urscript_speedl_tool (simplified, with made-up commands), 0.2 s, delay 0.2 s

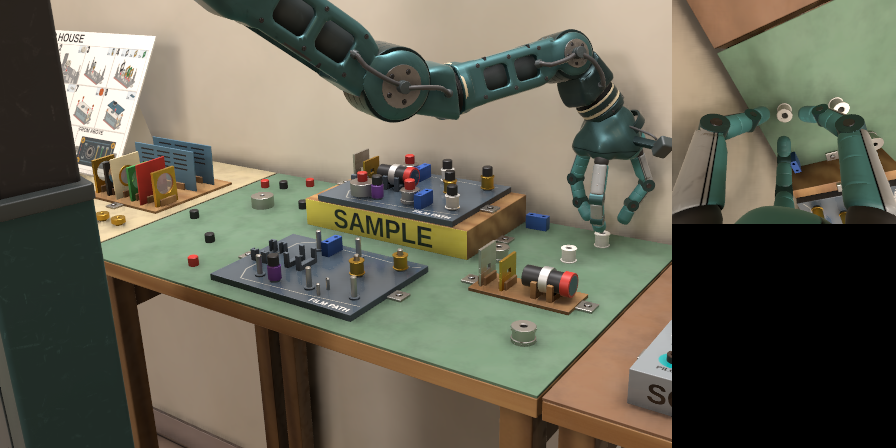R 361 433 1149, -1 100 0, -100 -1 -3, 40, tips 0 -28 152, 25 14 152, -25 14 153. Base. Camera 480, -2 35 94, 100 6 0

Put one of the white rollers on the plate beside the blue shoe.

speedl(in_tool([0.000, 0.000, 0.000, 0.00, 0.00, 0.00]), a=5)
rq_move(186)
set_thumb([0.000, 0.000, 0.000])
set_index([0.000, 0.000, 0.000])
set_middle([0.000, 0.000, 0.000])
set_base([0.000, 0.000, 0.00])
